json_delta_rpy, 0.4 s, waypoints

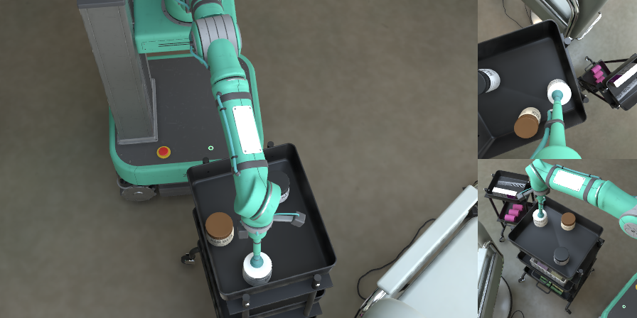R 165 -783 740, 1 -9 -100, 0 -100 9, 0. Camera 68 -1337 2291, 5 48 -88, 100 -10 0

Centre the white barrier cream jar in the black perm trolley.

{"arm": {"position": {"x": -1.0, "y": 5.1, "z": 26.0}, "rotation": {"roll": -0.1, "pitch": 0.0, "yaw": 0.0}}}
